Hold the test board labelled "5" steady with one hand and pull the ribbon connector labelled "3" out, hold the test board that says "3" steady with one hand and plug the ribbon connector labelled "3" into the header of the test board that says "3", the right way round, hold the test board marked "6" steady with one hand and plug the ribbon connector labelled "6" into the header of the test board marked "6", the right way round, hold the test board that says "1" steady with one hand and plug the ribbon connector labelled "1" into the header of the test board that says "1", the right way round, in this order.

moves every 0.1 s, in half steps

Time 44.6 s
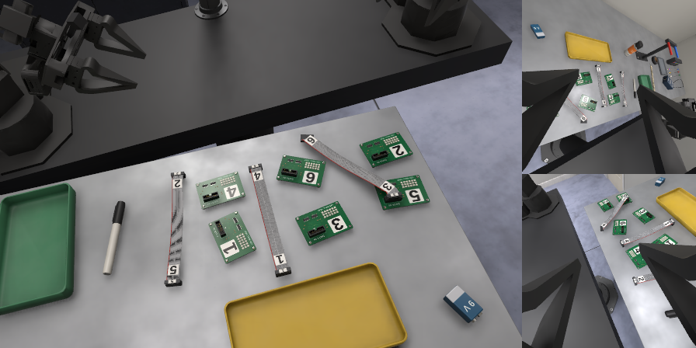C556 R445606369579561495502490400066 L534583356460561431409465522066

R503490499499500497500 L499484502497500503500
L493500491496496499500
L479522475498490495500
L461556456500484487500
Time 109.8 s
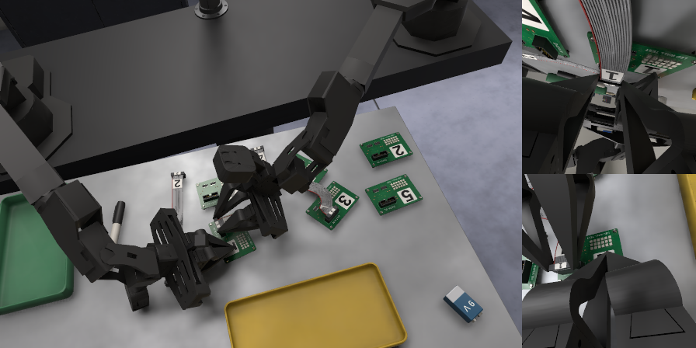C556 R474658320560571536549503413000 L465654329425564482521497402024

L502486494
L503482492
hold
hold
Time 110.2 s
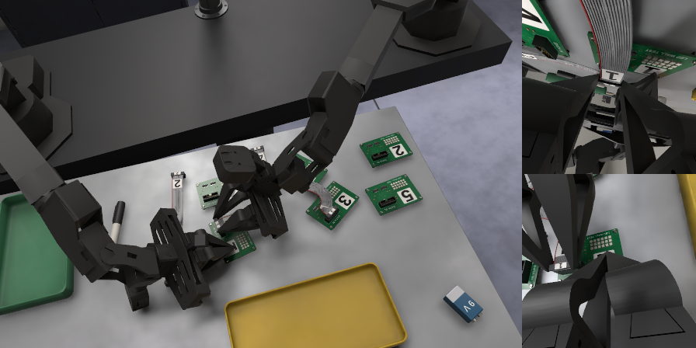C556 R474658320560571536549503413000 L465654329425564482521497402024

L503476491
L502470490
L502462490
L502458490
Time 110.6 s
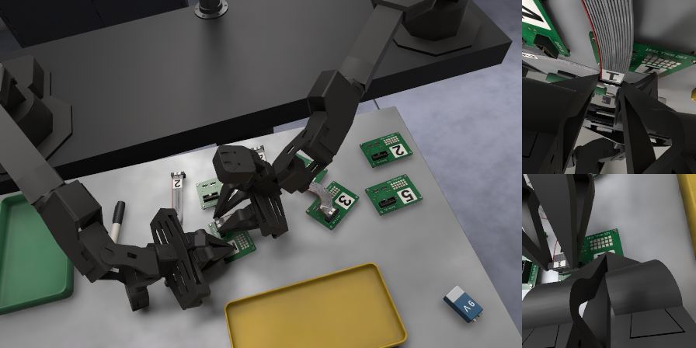C556 R474658320560571536549503413000 L465653329426565483521498402024

L502458490
hold
hold
hold
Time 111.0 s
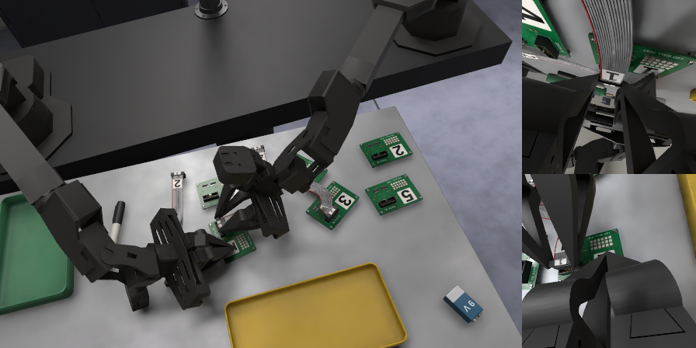C556 R474658320560571536549503413000 L466654329426566483521498402024

L494460493
L493464495
L493470495
L492474497
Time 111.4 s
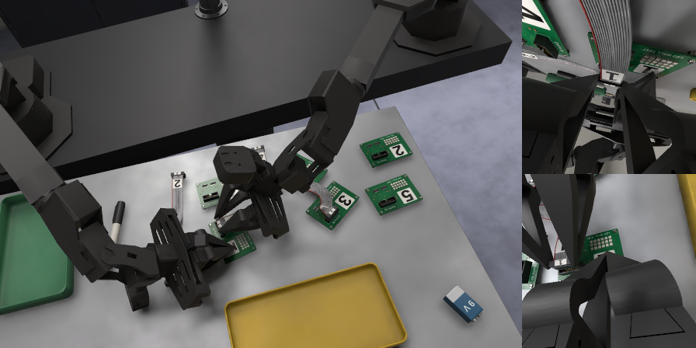C556 R474658320560571536549503413000 L466653328426565483521498402024

L492476497
hold
hold
L491454497493496506500
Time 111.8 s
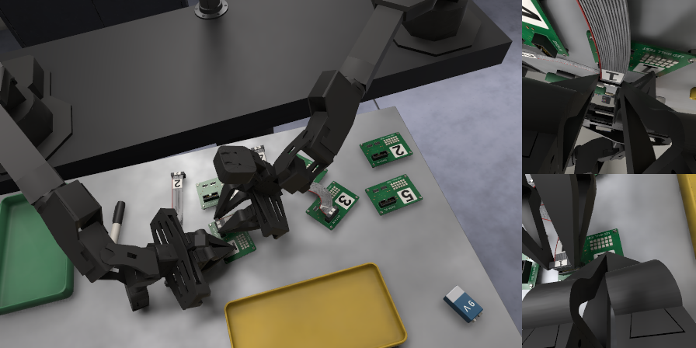C556 R474658320560571536549503413000 L466653328426565482521497402024

L487436495491492507500
L487430495
L489426496
hold
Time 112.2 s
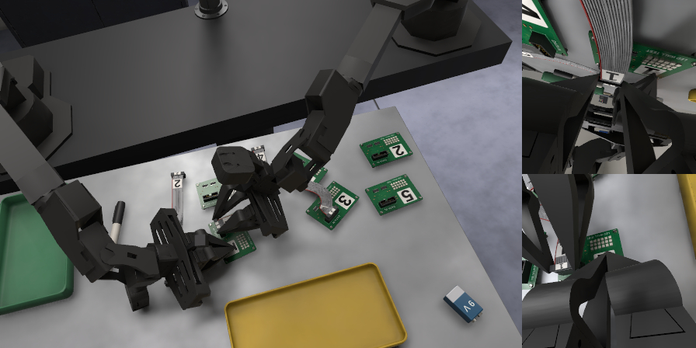C556 R474658320560571536549503413000 L465654328427565480524498403024

hold
hold
R496510500501500503500 L495432496487500512500
R495512502 L497442497486500514500
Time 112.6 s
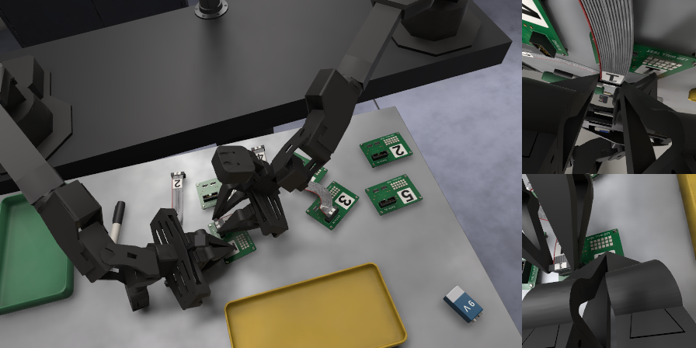C556 R474658320560571536549503413000 L465654328426564479524497403024

R495516502500500504500 L498468499490500511500
R493518502 L502492501495498507500
L502500501499498502500
L502502501
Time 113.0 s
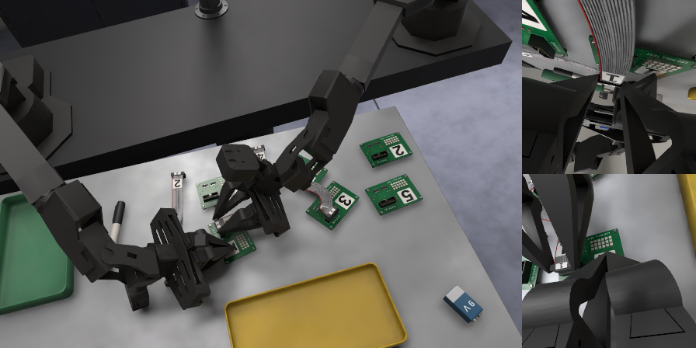C556 R474658320560571536549503413000 L465654329424561478525496403024

L502502501501500496500
L503502499502500494500
hold
L503502499500502494500
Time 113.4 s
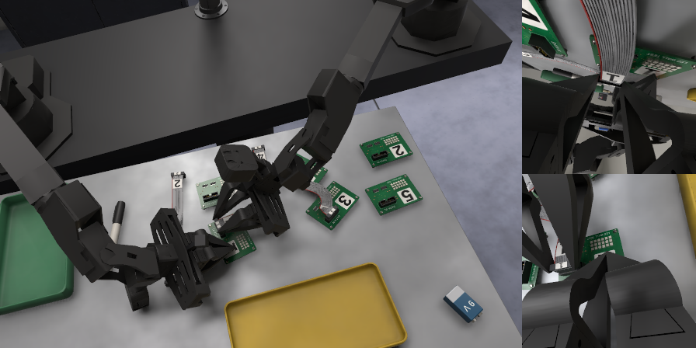C556 R474658320560571536549503413000 L465654329425562478525496403024

hold
hold
R495516502 L500522504498502493500
R496514500 L504542508499500487500
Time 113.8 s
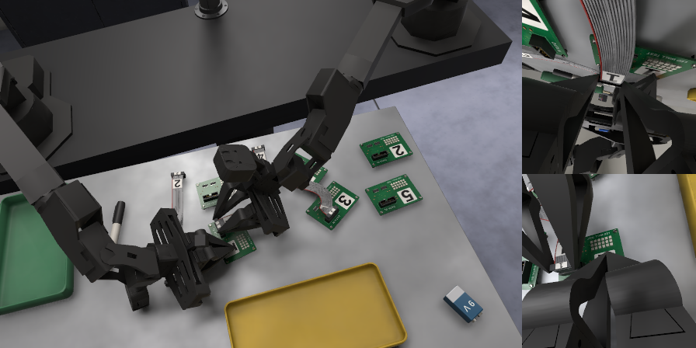C556 R474658320560571536549503413000 L465654329426563478525496403024

R493516502 L508558507505500487500
R493518502 L514568507512500490500
L516576508520502492500
L518580509524502494500
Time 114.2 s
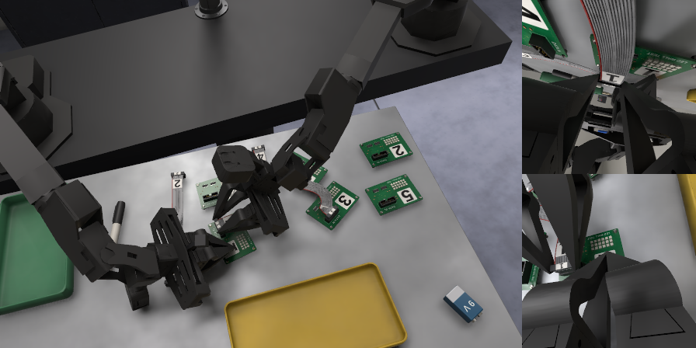C556 R474658320560571536549503413000 L465654328426564479525498403024

L512566513514502492500
L507554515502502490500
L507552515496502488500
L510560514
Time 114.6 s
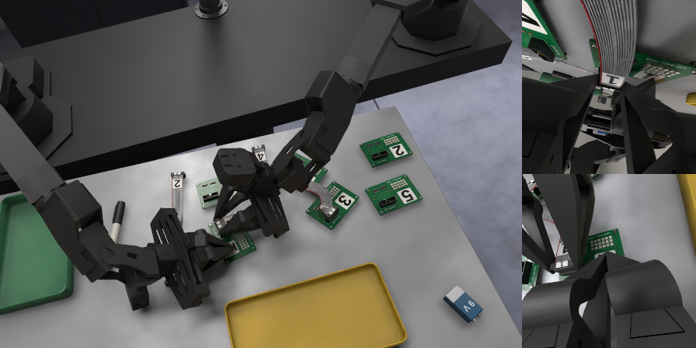C556 R474658320560571536548503413000 L465655328427565479526498403025

L510572514504502489500
L510576514510504491500
L507548509507502494500
L503508503501502498500
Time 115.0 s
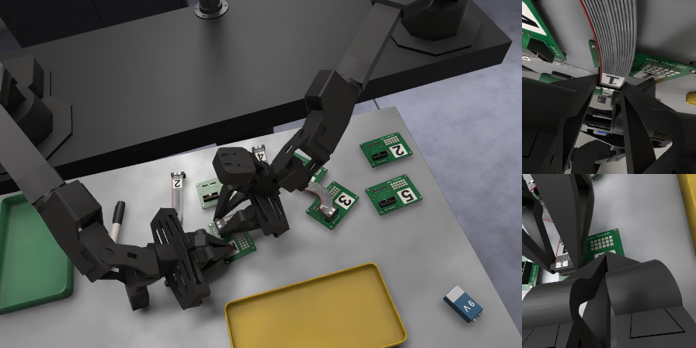C556 R474658320560571536548503413000 L465655328427564478526497403024

L500468496495500502500
L496438492492500505500
L498462493495500502500
L501494498498500499500
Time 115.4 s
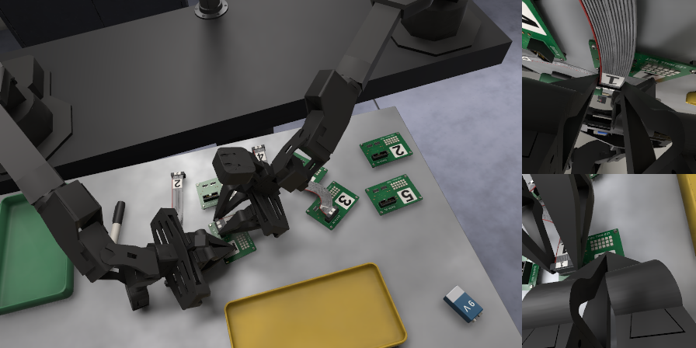C556 R474658320560571536548503413000 L465655328427565478526497403024

L501500498500500500500
L501502498
hold
hold
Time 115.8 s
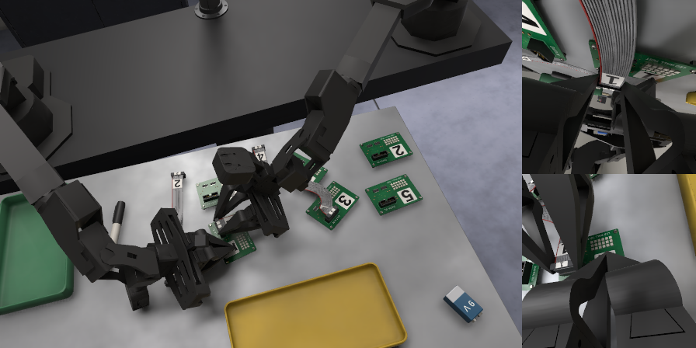C556 R474658320560571536548503413000 L465655328427565478526497403024

L501476492494496498500
L501458485493492495500
L504470484495492490500
L508486484499494487500
